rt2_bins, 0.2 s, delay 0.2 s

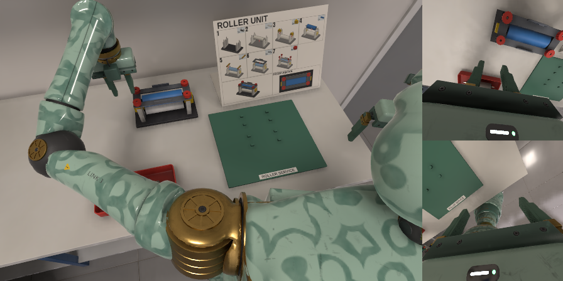R 350 -177 1067, 0 0 -100, -9 -100 0, 110. L 460 509 1076, 0 0 -100, 31 -95 0, 37. Base. Camera -5 225 1584, 52 3 -85, 7 -100 0

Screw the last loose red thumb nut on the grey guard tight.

0 128 128 128 128 128 128 0 128 128 128 128 128 128 169 128 128 128
